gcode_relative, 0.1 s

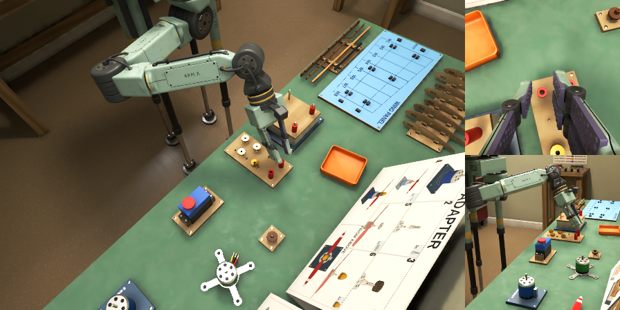R 763 -55 937, 55 -2 -83, -3 -100 0, 26. Camera 1095 -364 1648, -47 24 -85, 56 83 -8

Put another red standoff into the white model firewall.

G91 G1 X-0.6 Y0.4 Z-11.3
